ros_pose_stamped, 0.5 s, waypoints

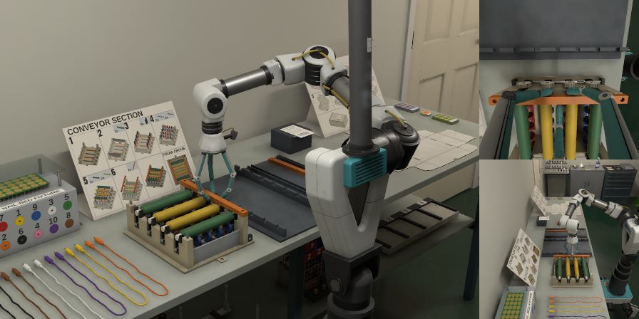R 501 48 112, -1 -1 -100, -86 51 0, 36, tips 0 -24 199, 21 12 200, -21 12 200. Base. Camera -959 1253 1033, 69 -61 -39, -66 -75 1
pose: {position: {x: 0.5008, y: 0.0484, z: 0.1124}, orientation: {x: 0.497, y: -0.868, z: 0.003, w: 0.010}}
gripper: {position: 0.0357}
thumb: {thumb_x: 0.0000, thumb_y: -0.0239, thumb_z: 0.1991}
index: {index_x: 0.0211, index_y: 0.0122, index_z: 0.1997}
middle: {middle_x: -0.0212, middle_y: 0.0123, middle_z: 0.1996}
base: {forward: 0.0000, left: 0.0000, turn_left: 0.000}

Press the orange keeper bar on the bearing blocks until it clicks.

pose: {position: {x: 0.5001, y: 0.0541, z: 0.1270}, orientation: {x: 0.497, y: -0.868, z: -0.001, w: 0.001}}
gripper: {position: 0.0214}
thumb: {thumb_x: 0.0000, thumb_y: -0.0160, thumb_z: 0.1999}
index: {index_x: 0.0136, index_y: 0.0076, index_z: 0.1997}
middle: {middle_x: -0.0137, middle_y: 0.0078, middle_z: 0.1996}
base: {forward: 0.0000, left: -0.0001, turn_left: 0.000}
